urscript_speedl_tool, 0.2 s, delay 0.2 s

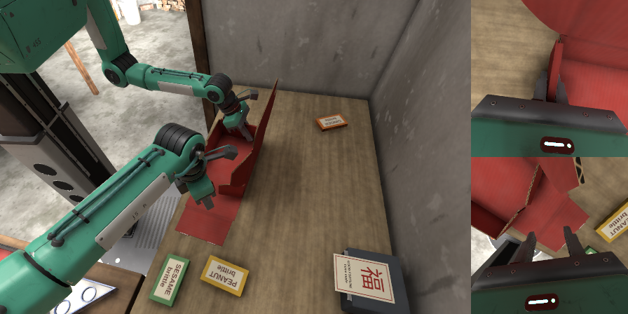R -96 528 300, 8 100 6, 46 1 -89, 50. L 33 609 587, 47 87 -15, -32 0 -95, 10. Base. Camera 633, -3 78 63, 100 3 0

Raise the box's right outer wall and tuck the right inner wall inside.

speedl(in_tool([-0.046, 0.080, 0.057, 0.08, -0.05, 1.14]), a=5) # right
rq_move(139) # right
speedl(in_tool([0.000, 0.002, -0.001, 0.00, 0.00, 0.00]), a=5) # left
rq_move(233) # left
set_base([0.000, 0.000, 0.00])
